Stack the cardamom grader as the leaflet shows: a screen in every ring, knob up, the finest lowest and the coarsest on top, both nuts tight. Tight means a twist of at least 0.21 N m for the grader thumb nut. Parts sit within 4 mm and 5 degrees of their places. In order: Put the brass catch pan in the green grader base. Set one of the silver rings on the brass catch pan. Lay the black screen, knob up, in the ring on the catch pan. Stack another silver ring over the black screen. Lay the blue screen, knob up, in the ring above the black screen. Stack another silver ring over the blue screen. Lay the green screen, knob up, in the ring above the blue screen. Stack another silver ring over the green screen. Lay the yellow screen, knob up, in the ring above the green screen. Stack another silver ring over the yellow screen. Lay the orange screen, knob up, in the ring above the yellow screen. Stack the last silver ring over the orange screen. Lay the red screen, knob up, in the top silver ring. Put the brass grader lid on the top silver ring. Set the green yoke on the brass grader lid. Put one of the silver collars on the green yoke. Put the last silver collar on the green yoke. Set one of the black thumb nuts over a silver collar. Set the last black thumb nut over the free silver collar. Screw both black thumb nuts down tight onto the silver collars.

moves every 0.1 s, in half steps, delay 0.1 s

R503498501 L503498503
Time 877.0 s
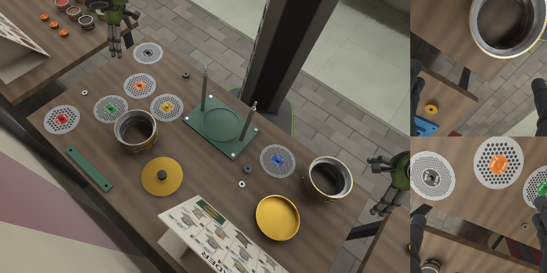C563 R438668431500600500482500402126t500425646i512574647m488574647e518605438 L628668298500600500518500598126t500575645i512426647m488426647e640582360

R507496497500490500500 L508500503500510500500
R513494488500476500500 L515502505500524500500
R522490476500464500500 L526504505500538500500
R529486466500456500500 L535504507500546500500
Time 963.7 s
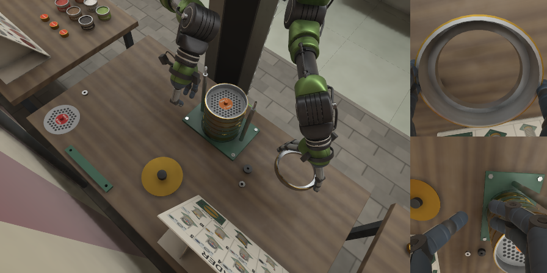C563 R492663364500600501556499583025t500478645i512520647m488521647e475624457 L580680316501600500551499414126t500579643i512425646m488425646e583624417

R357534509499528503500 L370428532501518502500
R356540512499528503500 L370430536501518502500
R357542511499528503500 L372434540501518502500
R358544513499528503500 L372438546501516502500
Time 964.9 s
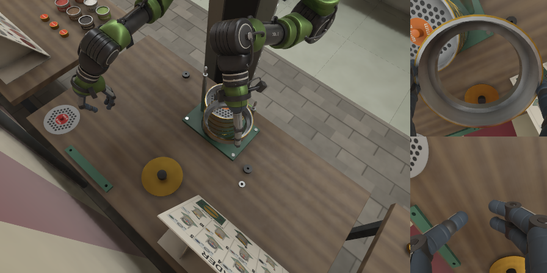C563 R422685369500600500588499547025t500478645i512520647m488521647e483625452 L525655343500600499526499403126t500578643i512425646m488424646e587625409

R363550515499524503500 L492510603501514502500
R368548515501524502500 L512520597501512502500
R375546512501522502500 L523526588501510502500
R386542512501520502500 L530530574502508499500
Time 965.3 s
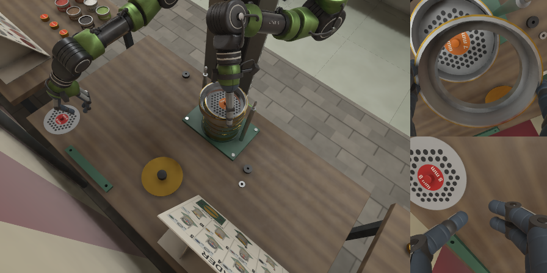C563 R400693372500600500594500534025t500478645i512520647m488521647e476625442 L524657360500600499518499402126t500578643i512425646m488424646e595624412

R396538510499516503500 L532528558502506499500
R413530510499514503500 L525520535
R430524509498510501500 L514510518
R457514507500508500500
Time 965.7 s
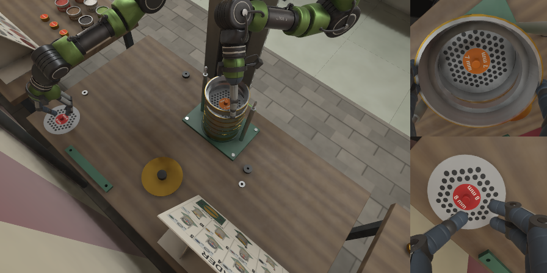C563 R383700373500600500597500526025t500478645i512520647m488521647e465623433 L528661368500600500515500401126t500578643i512425646m488424646e605622413

R478506505
R492500501501502502500 Lt500478507m500515505
hold
R503498501
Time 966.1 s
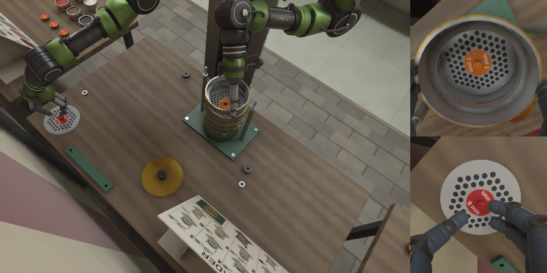C563 R379701374500600500597500523025t500478645i512520647m488521647e460622430 L528662369500600500515500401126t500578643i512425646m488424646e606622414

hold
L503498501
hold
R504500500 L504498500
hold
R504498500
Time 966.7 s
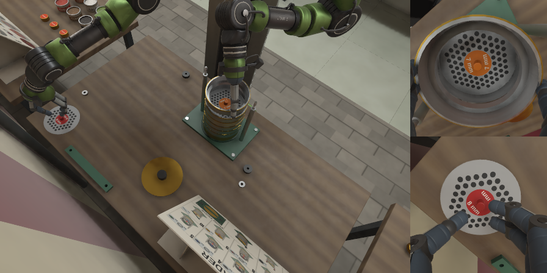C563 R379701373500600500597500523025t500478645i512520647m488521647e461622430 L528662369500600500515500401126t500578643i512424646m488424646e606622414

hold
hold
hold
R501510502 L502506504500502500500
R501522502 L502512506
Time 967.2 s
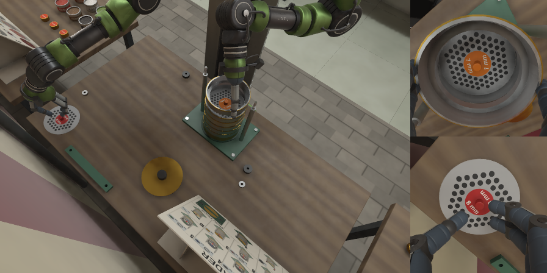C563 R379701373500600500597500523025t500478645i512520647m488521647e461622431 L529662368500600500515500401126t500578643i512424646m488424646e606622414

R501534502 L502518506
R500538500 L502518504
R500534500 L501516502
R500526500t500504500i500495500m500496500 L503514501t500484506i500512504m500511504
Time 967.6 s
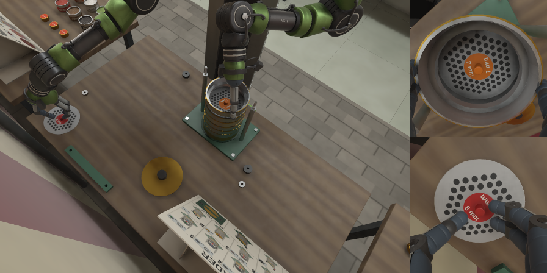C563 R379707373500600500597500523025t500478645i512520647m488521647e459622429 L529665369500600500514500401126t500578643i512424646m488424646e607621414

R503516501t500505500i500494500m500495500 L503508501t500495503i500504502m500504502
Rt500505500m500495500 L503504501t500501500i500499500m500499500
R503502501t500505500i500494500m500495500 Lt500502499i500498499m500498499
Rt500505500i500494500m500495500 Lt500502498i500497498m500497498
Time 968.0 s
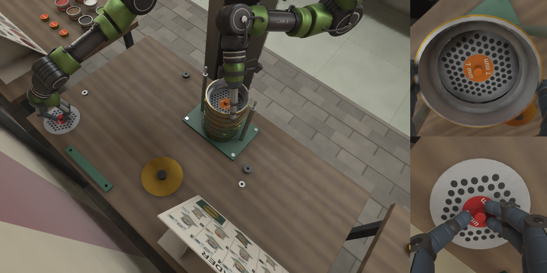C563 R379710373500600500597500523015t500483645i512515647m488516647e458621428 L529666369500600500514500401126t500580643i512422645m488422645e607621414

Rt500505500i500494500m500495500 Lt500503497i500497497m500497497
R501500502t500505500i500494500m500495500 Li500497498
Rt500499500i500494500m500495500 L501494502t500502499i500496497m500496497
Rt500499500i500499500m500495500 L501488502
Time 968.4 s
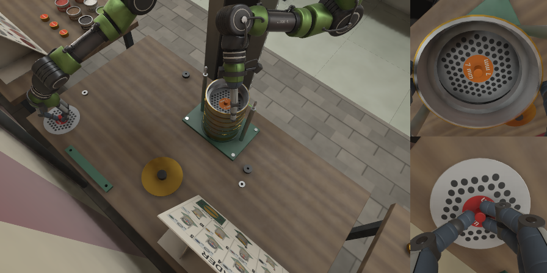C563 R379710373500600500597500523006t500487646i512510647m488510647e458621428 L529666369500600500514500401126t500583640i512419642m488420642e607621414

R501496502i500500499m500495500 L501480502t500501500m500497499
R501492502t500504499i500497499m500499499 L503472501t500498502i500502502m500502502
R501482502t500506498i500495498 L508464508498500501500t500496503i500508506m500504503
R504472500 L515460515496500500500t500492505i500510506m500509505
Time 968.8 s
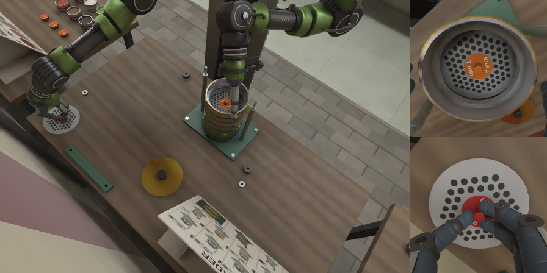C563 R379709373500600500597500523005t500487646i512508647m488508647e458621428 L529663369500600500514500401126t500583641i512418642m488417642e607621414

R523460499500496500500m500498499 L525462524494502500500t500497501i500501500m500502501
R543452495500492500500 L536466529491502499500t500492503i500504501m500506503
R570444493500488500500 L546476533491502499500t500495502i500504501m500503502
R591440491500486500500 L555484534491502499500t500491502i500510502m500512502
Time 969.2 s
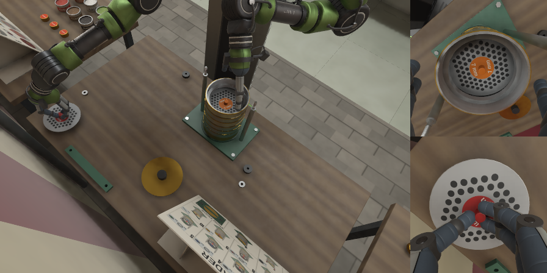C563 R383703373500600500597500525004t500488645i512508647m488509647e462622431 L533657373500600496514496401126t500576644i512424645m488424645e611620413

R608436488499482498500 L562496531493504499500t500488501i500513501m500512501
R619434485499480498500 L569508526t500488500i500512500m500512500
R626432485499476498500 L572520518497506499500t500490500i500510500m500510500
R631432483500474500500 L575532508500508500500t500497500i500502500m500503500
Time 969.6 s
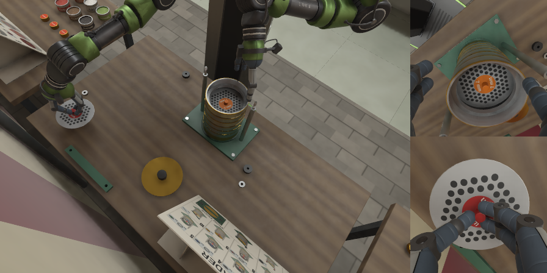C563 R398694371500600500594500534004t500488645i512508647m488509647e473625439 L541656377501600492512492401110t500564646i512438647m488436647e623616412

R634434484500472500500 L575542499500510500500t500499500i500502500m500502500
R635436486499472498500 L577552492503510501500t500493500i500509500m500508500
R635436486499470498500 L573558489504512500500t500490500i500511500m500511500
R635438486499470498500 L572562486506512500500t500490500i500511500m500511500
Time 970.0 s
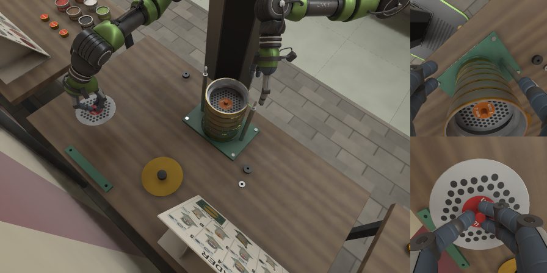C563 R422682368499600500587501549004t500488645i512508647m488509647e481625449 L555664376500600493506493400094t500557646i512446647m488445647e636607418

R632440485499470498500 L566562486507512501500t500490500i500504500m500510500
R632444485499470498500 L561562486507512501500t500494500i500507500
R632444485501470497500 L557558485505512502500t500491500i500505500
R635444486501468497500 L549554482504512500500i500507500m500507500
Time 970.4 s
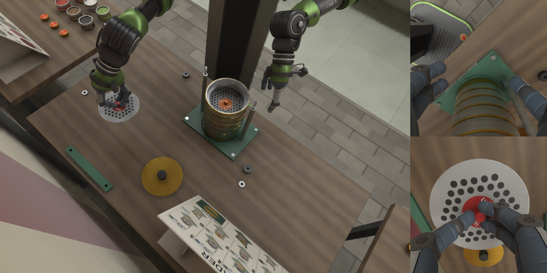C563 R444672365499600500577501563004t500488645i512508647m488509647e483624458 L566674374500600498499498400074t500546646i512455647m488456647e635601441

R637446487501468497500 L543546483503510501500t500489500i500512500m500512500
R637448487501468497500 L534538484500508500500t500489500i500512500m500512500
R639450486501468497500 L523526488500506500500t500497499i500502499m500502499
R642450487501468497500 Lt500491498i500506499m500506499
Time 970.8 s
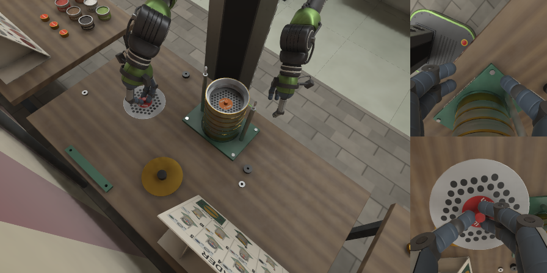C563 R466663363499600500565500576004t500488645i512508647m488509647e480624461 L572682372500600500493500400051t500534646i512466647m488467647e613600462

R645454490499470498500 Lt500498500i500501500m500501500
R647458494499472498500 Lt500491498i500507499m500507499
R647464496499472498500 L502500499t500501500i500502500m500502500
R645472501501472497500
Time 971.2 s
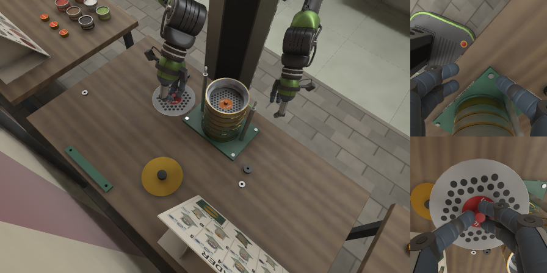C563 R490656362499600500551501586004t500488645i512508647m488509647e476624457 L573683371500600500492500400041t500528645i512470646m488470646e607600464

R643480506501474497500
R637490513501476497500
R625500520499478498500
R612510525499480498500
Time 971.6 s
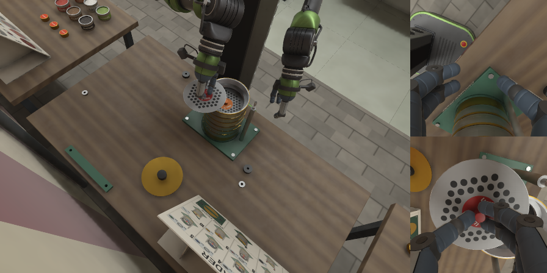C563 R513653363500600500538500593004t500488645i512508647m488509647e477625450 L574683371500600500492500400044t500531645i512470646m488470646e606600464

R589518528500484500500
R568524528500488500500
R543520519
R522512511
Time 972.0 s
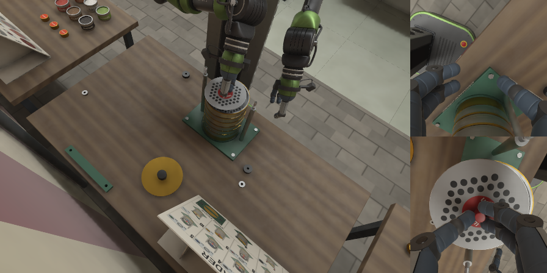C563 R527656368499600500530501596004t500488645i512508647m488509647e478625447 L574683371500600500492500400044t500531645i512470646m488470646e606600464

R508504503501498497500
R501502502
hold
hold
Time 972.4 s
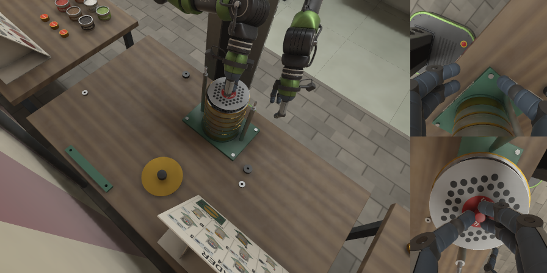C563 R529657368500600500528500596004t500488645i512508647m488509647e478625447 L574683371500600500492500400044t500531645i512470646m488470646e606600464

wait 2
R497498499 L497498499
L496498500
hold
R498500501 L498500501
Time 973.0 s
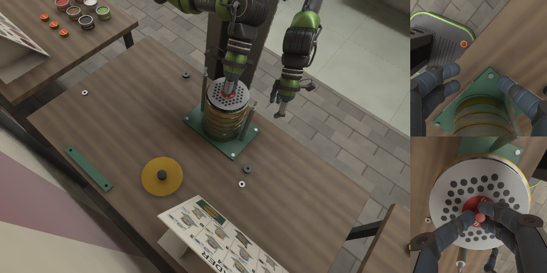C563 R529657368500600500528500596004t500488645i512508647m488509647e478625447 L573683371500600500492500400044t500531645i512470646m488470646e607601464

hold
hold
R499506503503500503500
R500514504504500505500
R502522504504500505500
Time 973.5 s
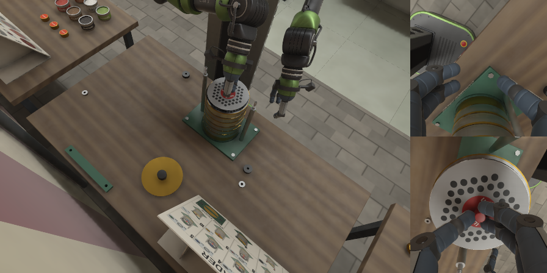C563 R528658368499600501528499596004t500488645i512508647m488509647e478625447 L573683371500600500492500400044t500531645i512470646m488470646e607601464

R502530504
R501532502
R498530501
R498526501
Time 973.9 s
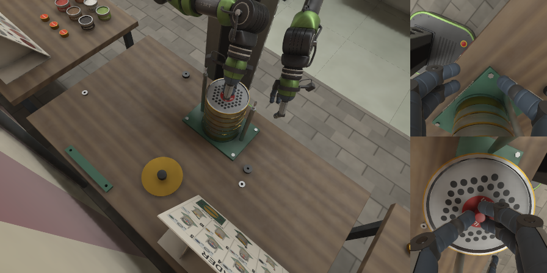C563 R529662369498600502528498596004t500488645i512508647m488509647e479625447 L573683371500600500492500400044t500531645i512470646m488470646e607601464

R498520501t500503499i500496499
R500514500t500500499i500500499m500501499
R500508500t500495500i500507500m500507500
Rt500491500i500512500m500511500
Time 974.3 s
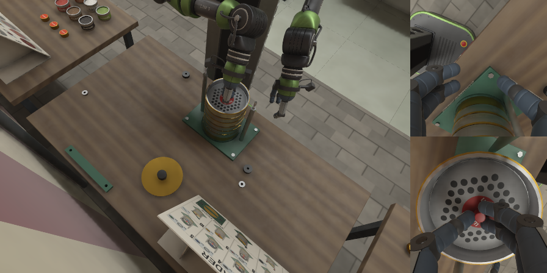C563 R529666369498600502528498596005t500487645i512509647m488509646e478625447 L573683371500600500492500400044t500531645i512470646m488470646e607601464

Rt500491500i500512500m500511500
Rt500492501
R498498501t500494501i500503500m500503501
R498494501
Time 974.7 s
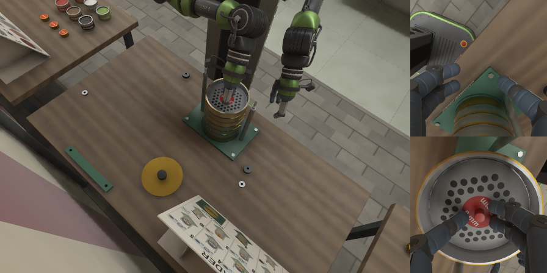C563 R529666369498600502528499596024t500479645i512520647m488520646e478625447 L573683371500600500492500400044t500531645i512470646m488470646e607601464

R498490501
R498482501t500501500
R500472500t500502500
R500462500
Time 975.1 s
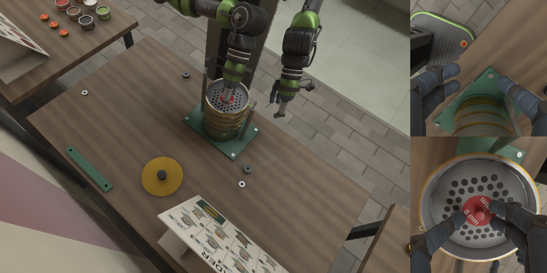C563 R528664369498600502528498596027t500476646i512521647m488521647e478625447 L573683371500600500492500400044t500531645i512470646m488470646e607601464

R500458500t500502500
R500468500
hold
hold
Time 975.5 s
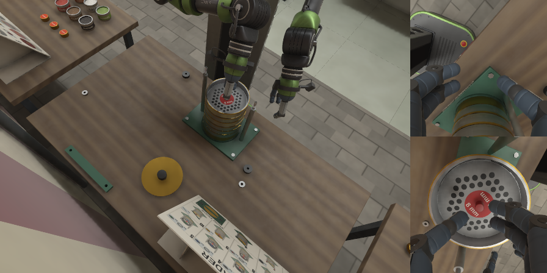C563 R529658369498600502528499596025t500478646i512521647m488521647e479625446 L573683371500600500492500400044t500531645i512470646m488470646e607601464

hold
Rm500500499
hold
Rt500497501i500503501m500503501
Rt500484504i500515504m500515504
Rt500466504i500530503m500534504
Rt500457500i500544500m500541500
